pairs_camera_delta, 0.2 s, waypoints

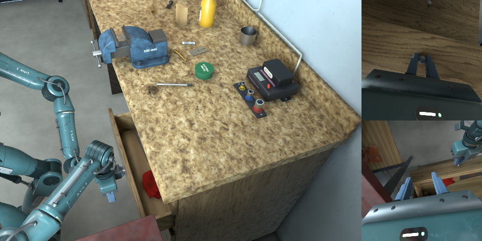R -230 227 986, -4 66 75, -35 -71 60, 51. L -253 215 1277, 70 22 68, -36 -72 60, 20. Base. Camera 1180, 5 -66 -75

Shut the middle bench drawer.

R: position x=+1 y=+0 z=+1 rotation rx=+0.0 ry=-0.1 rz=+0.0 | L: position x=+46 y=-12 z=+15 rotation rx=+0.0 ry=+0.1 rz=-0.2 grip=-20 | base forward=+0 left=+0 turn_left=+0.0
